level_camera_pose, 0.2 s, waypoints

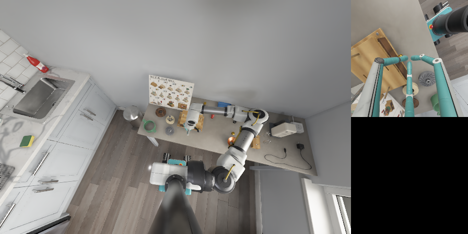R 107 992 310, -1 100 0, -95 -1 -32, 10, tips 0 -11 200, 10 6 200, -10 6 200. Base. Camera 1080, 0 91 41, 100 0 0
R527748328499600500405499468010t500500500i500500500m500500500 B500500500

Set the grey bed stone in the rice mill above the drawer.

R512743329500600499416500446038t500484500i514508500m486509500
